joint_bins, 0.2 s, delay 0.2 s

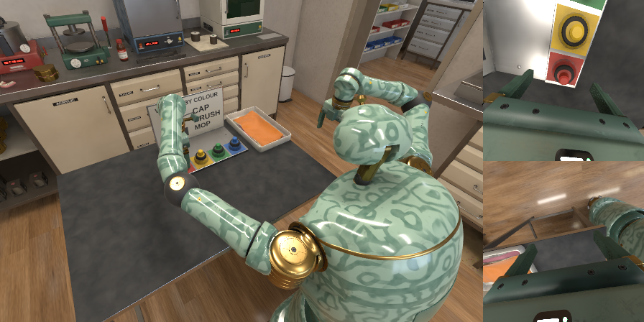R joints 140 59 -90 120 -110 131 -72, 442 -254 129, 0 0 -100, -100 0 0, 110. L joints 115 29 -74 54 135 -139 -12, 687 281 74, 0 1 -100, -100 0 0, 110. Torso joints 137. Base. Camera 0 473 691, 60 -41 -68, -55 -84 2

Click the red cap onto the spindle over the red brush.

128 128 128 128 128 128 128 254 140 147 116 158 155 120 148 255 128 128 128 128
